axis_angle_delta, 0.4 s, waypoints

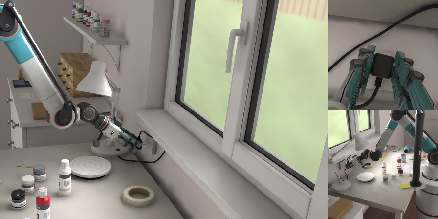R 538 607 110, 57 57 -59, -66 75 9, 35. Camera 1172 -829 809, -32 89 -33, 93 37 9

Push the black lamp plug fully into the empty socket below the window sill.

position: 0.2 0.5 0.3; rotation: -0.49 -0.60 0.63 6.4; gripper: 2.4
